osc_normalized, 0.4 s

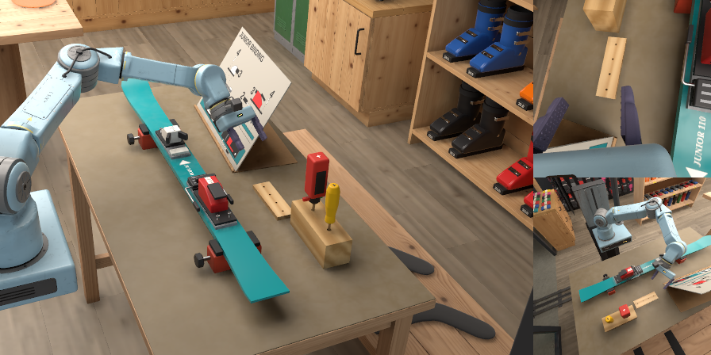R 665 116 150, 24 -70 -67, -94 -33 1, 71. Base. Camera 36 -1313 1069, 37 75 -55, 91 -41 5

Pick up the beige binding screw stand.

[0.059, -0.101, -0.344, -0.146, -0.056, -0.048, -0.98, 0.000, 0.000, 0.000]
